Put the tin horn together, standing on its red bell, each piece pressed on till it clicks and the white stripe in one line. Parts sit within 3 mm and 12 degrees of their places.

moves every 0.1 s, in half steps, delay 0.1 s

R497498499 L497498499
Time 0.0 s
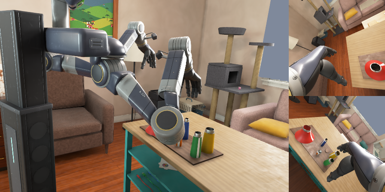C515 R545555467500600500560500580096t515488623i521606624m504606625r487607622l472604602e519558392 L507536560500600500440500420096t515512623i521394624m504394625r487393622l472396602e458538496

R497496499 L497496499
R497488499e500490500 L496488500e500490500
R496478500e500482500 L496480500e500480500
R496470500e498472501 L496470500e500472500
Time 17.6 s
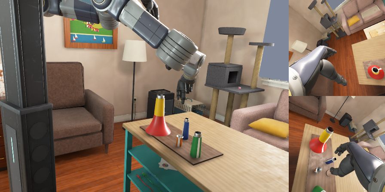C515 R550567496501600501501499600053t515513624i524581625m506581625r490540566l478539560e521505402 L507473560499600500440500420096t515512623i521394624m504394625r487393622l472396602e458475496

R557538400498542501500
R551552411498542501500
R543568427498540501500
R527570452500532500500e475526502
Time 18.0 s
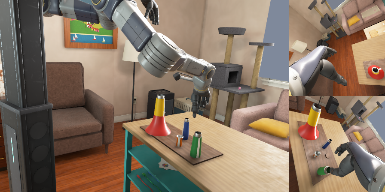C515 R562577476500600500532500595053t515513624i524581625m506581626r490540566l478539560e509509392 L507473560500600500440500420096t515512623i521394624m504394625r487393622l472396602e458475496

R512560477500518500500
R501540493500508500500
R497516499
R497502499499500498500
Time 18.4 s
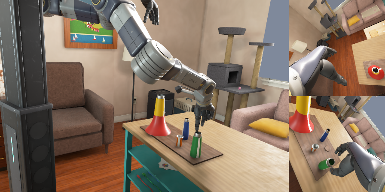C515 R565589471500600500544500590053t515513624i524581625m506581626r490540566l478539560e505514393 L507473561500600500440500420096t515512623i521394624m504394625r487393622l472396602e458475496

hold
hold
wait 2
R498496501
hold
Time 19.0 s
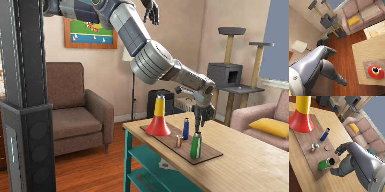C515 R565589471500600500544500590053t515513624i524581625m506581626r490540566l478539560e505514393 L507473560500600500440500420096t515512623i521394624m504394625r487393622l472396602e458475496

hold
hold
R498516501t500506500i500495500m500495500
R498538501
R496552502i500495500m500495500
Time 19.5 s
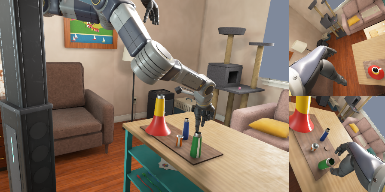C515 R566590471500600500544500590052t515513624i524580625m506580626r490540566l478539560e505514394 L507473560500600500440500420096t515512623i521394624m504394625r487393622l472396602e458475496

R498556501t500504500i500495500m500495500
R498548501t500504500i500495500m500495500
R497534499i500495500m500495500
R496518500t500504500i500495500m500494500
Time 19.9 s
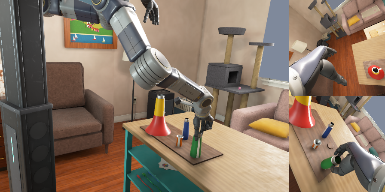C515 R566601471500600500544500590038t515520624i524573625m506573626r490540566l478539560e504519399 L507473560500600500440500420096t515512623i521394624m504394625r487393622l472396602e458475496

R497504499t500499500i500495500m500494500
Rt500506499i500497499m500497499l500500499
Rt502521495i499492498m500492497r500500497l501500498
Rt503534489i498487496m500488494l501500497
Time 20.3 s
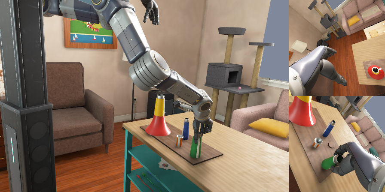C515 R566604471500600500544500590035t515519625i524569626m506569626r490540566l478539560e503521400 L507473560500600500440500420096t515512623i521394624m504394625r487393622l472396602e458475496

Rt503536487i498485495m500485493r500500497
R496488502t503536487i498482495m500483493r500500497l501500497
R496470500t503534488r500500497e510484487
R496446500500496500500i497482495r500500497l501500498
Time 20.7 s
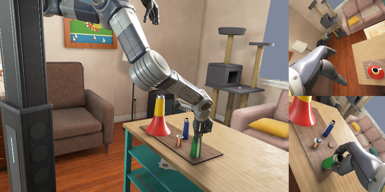C515 R566603471500600500544500590031t515523624i524569625m506569625r490540563l479539557e503520400 L507473560499600500440500420096t515512623i521394624m504394625r487393622l472396602e458475496

R494422502500490500500r500500497l500500498
R491402510500482500500
R485390521500474500500t505535487r500501497l500500498e534450477
R477388534500470500500e542446487
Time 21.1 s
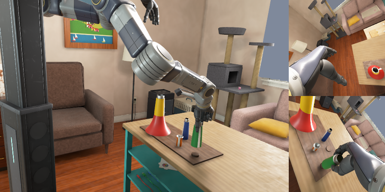C515 R565588472500600500537500593031t515523624i524569625m507569625r491540559l479539554e506514394 L507473560500600500440500420096t515512623i521394624m504394625r487393622l472396602e458475496

R467392546498468501500
R458402561500468500500r499501499l500501499
R451414573501468502500
R446428584501468502500e557468541
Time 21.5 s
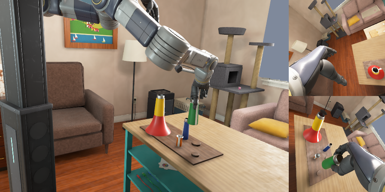C515 R559565482501600500515500599031t515523624i524569625m507569625r490541557l479539553e515503392 L507473560499600500440500420096t515512623i521394624m504394625r487393622l472396602e458475496

R441442590500468500500r500501499l500501499e559472553
R438454594500468500500e556480565
R437464596500468500500e551486578
R435468599500470500500r500501499l500501499e546488589
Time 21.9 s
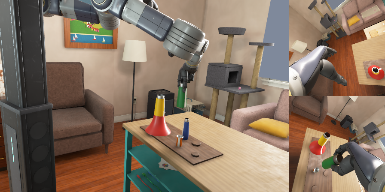C515 R547552502500600499490501600031t515523624i524569625m507569625r490542556l478541552e527497403 L507473560500600500440500420096t515512623i521394624m504394625r487393622l472396602e458476496

R434470600502470499500e542486595
R437472596503470501500e535486598
R441474592500470500500e525486600
R448484576500478500500e513492588
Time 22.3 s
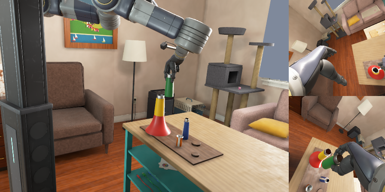C515 R534545524500600500467500594031t515523624i524569625m507569625r490543556l478542551e536494423 L507473560500600500440500420096t515512623i521394624m504394625r487393622l472396602e458476496

R462498553502488499500e503500559
R478506529502494499500e501504532
hold
hold
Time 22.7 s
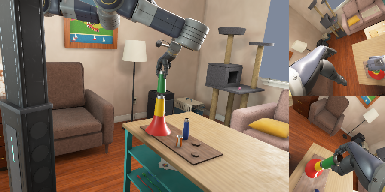C515 R526545537500600499456501590031t515523624i524569625m507569625r490543556l478542551e538493437 L507473561500600500440500420096t515512623i521394624m504394625r487393622l472396602e458476495

R499498498
hold
R496504502501502502500
R498514501502504504500
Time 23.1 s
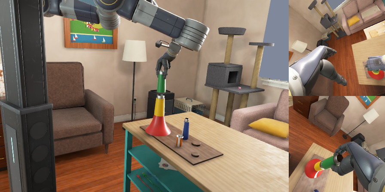C515 R526545536500600500456500590031t515523624i524569625m507569625r490543556l478542551e538493437 L507473560500600500440500420096t515512623i521394624m504394625r487393622l472396602e458475495

R500518500503504501500
R499518498
R497516499500502500500
R497514499t506535487
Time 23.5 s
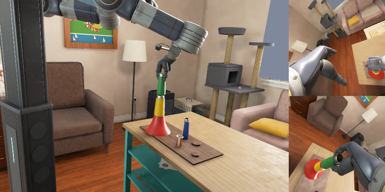C515 R526548537499600501458499591031t515523624i524569625m507569625r490543556l478542551e537496437 L507473560500600500440500420096t515512623i521394624m504394625r487393622l472396602e458475496

R496514500500500500500
R496518500
R497520499
R497524499
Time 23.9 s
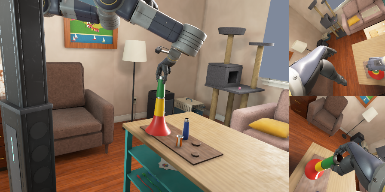C515 R526552537499600501459499591031t517523624i524569625m507568625r490543556l478542551e536498437 L507473560500600500440500420096t515512623i521394624m504394625r487393622l472396602e458475496

R497526499
R497534497e495510509
R497536497t501535488
hold
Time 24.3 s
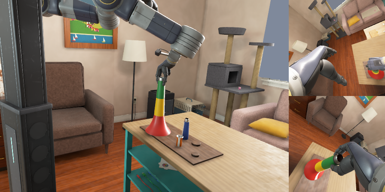C515 R526554537499600502459497591031t517523624i524569625m507568625r490543556l478542551e536499437 L506473560500600500440500420096t515512623i521394624m504394625r487393622l472396602e458475496

R499526498
R498508496
R497496497
R497490499
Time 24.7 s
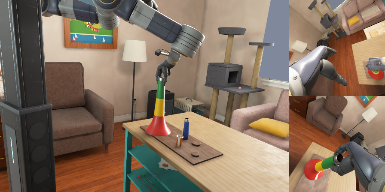C515 R526554537499600501459498591031t517522624i524569625m506568625r490543556l478542551e536499437 L507473560500600500440500420096t515512623i521394624m504394625r487393622l472396602e458476496

R497488497
hold
hold
hold
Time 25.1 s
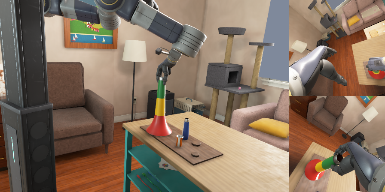C515 R527553537499600501459499591031t516523624i524569625m506569625r490543556l478542551e536498437 L507473561500600500440500420096t515512623i521394624m504394625r487393622l472396602e458475496

hold
hold
hold
Rt504535487m499483493
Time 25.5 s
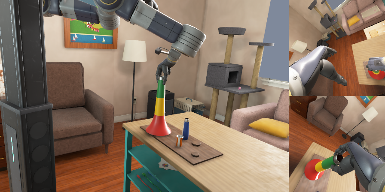C515 R526553537499600501459499591031t516523624i524569625m506569625r490543556l478542551e536498437 L507473560500600500440500420096t515512623i521394624m504394625r487393622l472396602e458475496

hold
R496498500
R497504499501500502500t503533488i498483495m500484494
R497508499t501517496i499492498m500492497
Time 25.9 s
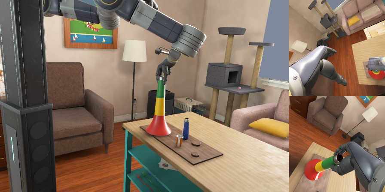C515 R526553537499600501459499591031t517523624i524569625m506568625r490543556l478542551e536498437 L507473560500600500440500420096t515512623i521394624m504394625r487393622l472396602e458475495

R497506499501500502500t499500500i500501500m500501500
R496504500t500498500i499502500m500502500
R496504500t500498500i500503500m500503500
Rt500497500i500504500m500504500
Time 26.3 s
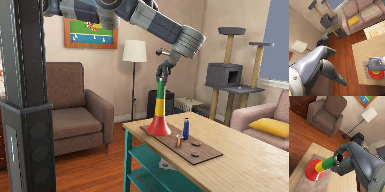C515 R527554537497600502459497591035t516520625i524570625m506570625r490543556l478542551e536499437 L507473560500600500440500420096t515512623i521394624m504394625r487393622l472396602e458475495

Rt500493500i500508500m500509500r500499502l500499502
Rt500491499i500509500m500509500r500499503l500499503
Rt499494500r500498508l501498506
Rt499498500l500499504
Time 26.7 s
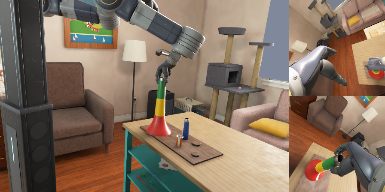C515 R526554537497600501458498591049t516514624i524578625m506578625r490542557l478541552e535499437 L507473560499600500440500420096t515512623i521394624m504394625r487393622l472396602e458475496

R497498497r500500504l500500502
Rr500500502l500500502
Rt500501500r500500502
hold
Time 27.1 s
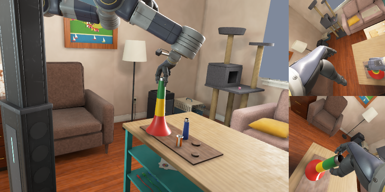C515 R526554537497600502458497591054t515512624i524581625m506581625r490541564l478540557e535499437 L507473560500600500440500420096t515512623i521394624m504394625r487393622l472396602e458475496

Rr500500502l501500502
R497494499
R497470499e510480502
R499440498500504500500t500505500i499495500m500496500l500499501
R504412494500522500500t500506500i499497500m500498500l500499500
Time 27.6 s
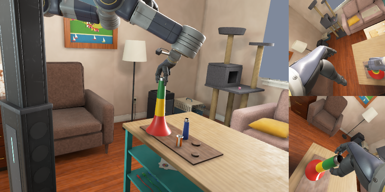C515 R526552537497600501458497591053t515512624i524581625m506581625r490540566l479540559e536498436 L507473560500600500440500420096t515512623i521394624m504394625r487393622l472396602e458475496

R516410487499540498500t501517497i499491499m500492498r500500497l500500498
R551460466499550498500t500505500i500497500m500498500r500500499l501500500e506470452
R582516448499556498500t501514498i500491499m500492499r500500498l500501499e493496438
R595548442500558500500t499493501i500502500m500502501r500500502l500500501e485514439
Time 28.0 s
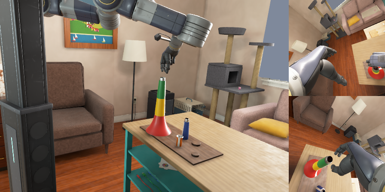C515 R532537533499600502483498598035t516525623i523574625m506575624r490540564l479539558e539489429 L507473560500600500440500420096t515512623i521394624m504394625r487393622l472396602e458475495

R591564444498558501500i500503500l500500501e480526452
R579580451497558499500t499490501
R563594460499558498500
R547606472499558498500
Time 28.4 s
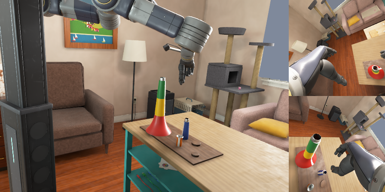C515 R552551521499600501527499596042t515519624i523576625m506576625r490540566l479539559e534495418 L507473560499600500440500420096t515512623i521394624m504394625r487393622l472396602e458475496

R531614480497558499500
R516616487497556499500e455580528
R508608492498548496500e454572535
R501586497498534496500e464554533
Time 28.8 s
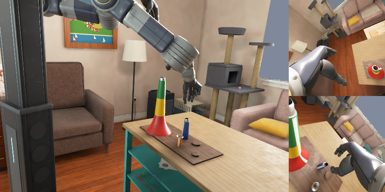C515 R561575516499600501565500576044t515517624i523576625m506576625r490540566l479539560e526511420 L507473560500600500440500420096t515512623i521394624m504394625r487393622l472396602e458475496

R497558499499520498500e476534525
R496528500e489516515
R496508500e497504508
Re500500504
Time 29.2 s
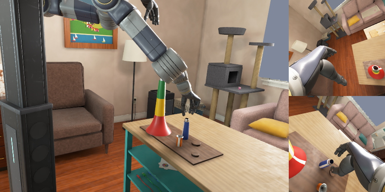C515 R561589515500600500577500564044t515517624i523576625m506576625r490540566l479539560e520519424 L507473560500600500440500420096t515512623i521394624m504394625r487393622l472396602e458475496

hold
R497502499t500506500i500496500m500496500
R498518501
R496536502i500496500m500496500
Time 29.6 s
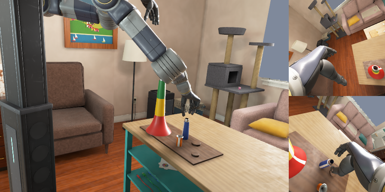C515 R561589515500600500577500564042t515518624i523576625m506576625r490540566l479539560e519519424 L507473560500600500440500420096t515512623i521394624m504394625r487393622l472396602e458475496

R496550502t500504500i500496500m500496500
R497556499500500500500t500504500i500496500m500496500
R497548499i500496500m500496500
R497532499t500504500i500496500m500496500
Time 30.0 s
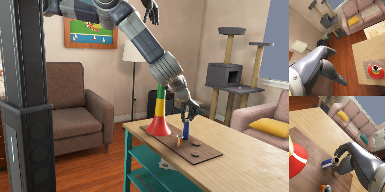C515 R561599516500600500577500564030t515525624i523570625m506570625r490540566l479539560e517522428 L507473560500600500440500420096t515512623i521394624m504394625r487393622l472396602e458475496

R497514499t500504500i500496500m500496500
Rt500499500i500496500m501496500
Rt500507498i500498499m500498499r500500499
R497500499t502521494i499492498m500492497r500500497l500500498
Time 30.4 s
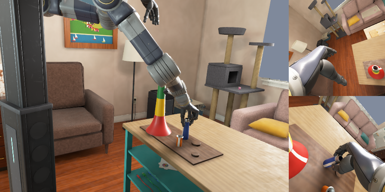C515 R561604516500600500577500564025t515526625i524567625m506567625r490540566l479539560e516523430 L507473560500600500440500420096t515512623i521394624m504394625r487393622l472396602e458475496

R497496499t504533487i498488495m499488494
R497480499t504532487i498486495m499486494r500500497l501500497
R498458501500496500500t503532487i498484495m500484494r500500497e519482488
R498434501500484500500t503530488i498483495l501501497e536464478
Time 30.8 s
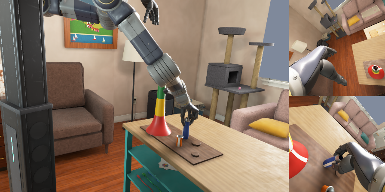C515 R561603516500600500577500564022t516530624i524567625m505567625r490540563l479539558e516523429 L507473560499600500440500420096t515512623i521394624m504394625r487393622l472396602e458475496

R497418499500468500500r500500497
R497410499500452500500m499484493r500500497l500500498
R496406500498442501500t503531487l500500498
R496406500498438501500r500501497l500500498
